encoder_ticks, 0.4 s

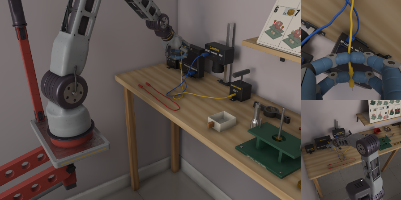R joints -13 20 115 -1 5 -114, 932 138 146, 63 14 -77, -51 81 -27, 0, tips 18 -7 132, 18 5 132, -18 9 129, -18 -9 130. Torso joints 313. Base. Camera 38 -1042 655, 46 77 -45, 85 -53 -3
1906,2276,3360,2037,2100,750,0,18,-7,132,18,5,132,-18,9,129,-18,-9,130,313,0,0,2048

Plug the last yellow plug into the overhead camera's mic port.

1995,2200,3384,2049,2135,899,0,18,20,104,18,-32,88,-18,-26,94,-18,27,94,313,0,0,2048
